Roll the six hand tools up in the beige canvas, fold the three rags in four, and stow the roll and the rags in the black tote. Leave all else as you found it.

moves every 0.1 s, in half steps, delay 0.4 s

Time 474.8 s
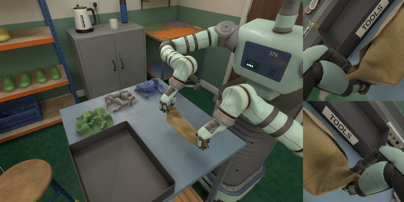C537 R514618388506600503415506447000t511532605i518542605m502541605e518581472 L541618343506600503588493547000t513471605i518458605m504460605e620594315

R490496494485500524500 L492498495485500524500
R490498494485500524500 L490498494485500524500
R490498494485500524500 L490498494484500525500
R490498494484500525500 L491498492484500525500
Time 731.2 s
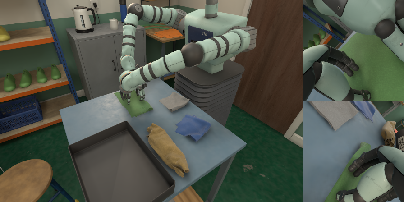C537 R478639445500600500553500415038t513515605i518565605m504565605e474541512 L461639435500600500553500415037t512486604i518436605m503436605e536562408

Rt500504500i500497500m500497500 Lt500497500i500502500m500502500
Rt500505500i500495500m500495500 Lt500495500i500505500m500504500
R502502501
Rt500506500i500495500m500495500 Lt500496500i500505500m500504500
Ri500495500m500495500 Lt500496500i500505500m500504500
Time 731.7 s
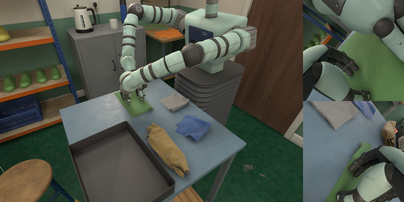C537 R479639445500600500553500415038t512514605i518564605m504564605e474542512 L461639435500600500553500415037t512486604i518436605m503436605e536563408

Rt501506500i500495500m500495500 Li500505500m500504500
Rt501507500i500495500m500495500 Lt500496500i500505500m500504500
Ri500495500m500495500 Lt500496500i500505500m500504500
Rt500503499i500494500m500495500 Lt500495500i500505500m500504501
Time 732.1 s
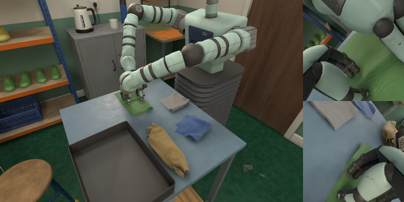C537 R478639445500600500553500415028t512518605i518558605m504558605e474542512 L461639435500600500553500415028t512482604i518442605m503441605e536563408

Ri500494500m500495500 Li500506500m500504501
Ri500493499m500495500 Lt501495500i500506500m500505500
Ri500493500m500495500 Lt500495500i500507500m500506500
Ri500493500m500495500 Lt500495500i500507499m500505500
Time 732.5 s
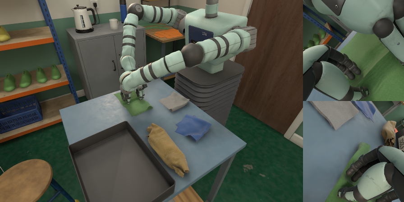C537 R478639445500600500553500415022t512520605i518554606m504553605e474541511 L461639435500600500553500415022t512480604i518446606m503445605e536563408

Ri500497499m500495500 Lt500494500i500508499m500505500
Ri500500499m500495500 Lt500494500i500507499m500506500
Rm500494499 Lt500493500i500507499m500505500
Rm500495500 Lt500492499m500506499
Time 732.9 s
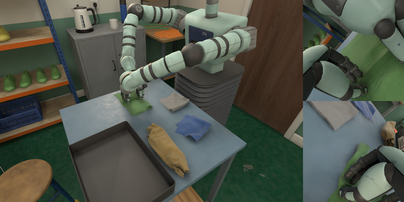C537 R479639445500600499553499415013t512522604i518547606m504546606e474542512 L461639435500600500553500415010t512475605i518453606m503451606e536563408

Rt501508499i500496499m500499499 Lt500497499m500506500
Rt502519495i499488496m500496497 Lt500495499i499500500m500502500
Rt503528490i498482492m501493495 Lt501484495i498507498m500503498
Rt503525488i498483491m501492495 Lt503473489i497514493m501506495
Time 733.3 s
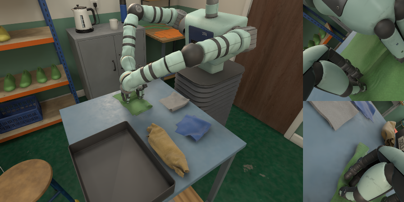C537 R479639445500600499553499415010t512522604i518547605m504541605e474542512 L461639435500600500553500415002t512472606i519459605m503456606e536563408

Ri498483491m500491495 Lt504467483i497520490m501509494
Rt503525488
Rt504525489 Lt504468484
Ri498482491m500490495 Lt504467484
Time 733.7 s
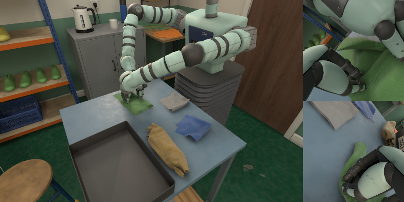C537 R478639445500600499553500415000t513529603i518542604m505540604e474542512 L461639435500600500553500415000t512470605i518458605m503459605e536563408

hold
Rt504526488i498481491m500489495 Lm500510495
Lt504467483i497520489
Rt504527487
Rt504528487i498481490m501490494
hold
